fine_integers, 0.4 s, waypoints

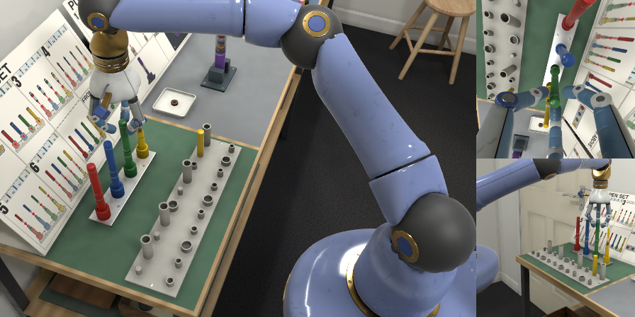R 625 -124 164, 1 0 -100, 97 -26 1, 24, tips 0 -20 146, 17 10 147, -17 10 146. Base. Camera 257 420 801, 15 -64 -75, -95 -31 7
62546,-12416,16379,24888,19059,37,2400,0,-1984,14617,1725,1019,14662,-1736,1017,14633,0,0,0

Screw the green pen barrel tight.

62534,-12421,16366,13351,28375,-18,2429,0,-1997,14617,1687,983,14665,-1750,1031,14630,-4,0,0
